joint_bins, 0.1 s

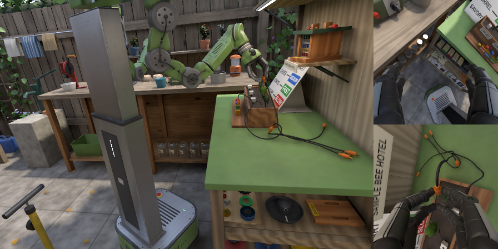R joints 32 -16 59 88 26 -138 -124, 395 -515 241, 6 -54 -84, -64 62 -45, 9, tips 18 -7 146, 18 17 147, -18 5 145, -18 -5 145. L joints 21 0 44 85 94 -144 126, 551 222 228, 37 -46 -80, -39 -86 32, 126, tips 18 74 147, 18 -74 147, -18 -74 147, -18 74 147. Torso joints 811. Base. Camera -602 -886 451, 69 61 -38, 63 -77 -9

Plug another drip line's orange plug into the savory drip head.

115 131 124 122 120 124 122 0 128 128 128 128 128 128 128 128 128 128 128 128 128 128 128 128 128 128 128 255 128 128 128 128 128 128 128 128 128 128 128 128 128 128 128 128
